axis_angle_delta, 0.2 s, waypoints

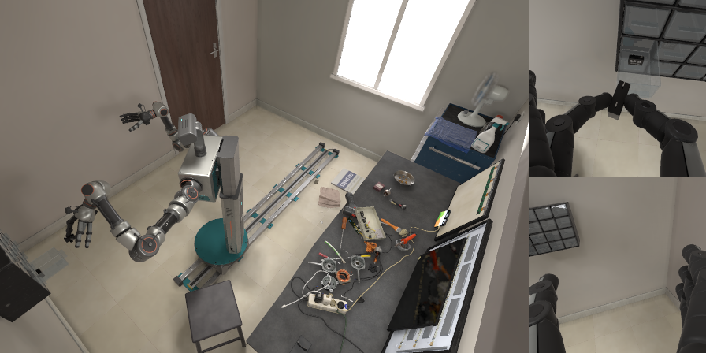R 569 -188 447, 72 69 -7, 69 -72 -5, 126, tips 0 -75 145, 23 74 147, 0 74 147, -23 74 147. L 470 610 430, 41 71 -58, 87 -50 0, 11, tips 0 15 145, 23 -88 141, 0 -13 147, -23 -88 141. Base. Camera -409 1210 1539, 5 -69 -72, -99 -10 4

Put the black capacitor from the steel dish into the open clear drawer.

right position: 0.0 0.0 0.0
left position: 0.0 0.0 0.0; rotation: -0.66 0.63 0.41 0.2; gripper: 0.0; thumb: 0.0 -0.6 -0.3; index: 0.0 0.0 0.0; middle: 0.0 0.9 -0.3; ring: 0.0 0.0 0.0
base: 0.5 0.7 -1.7
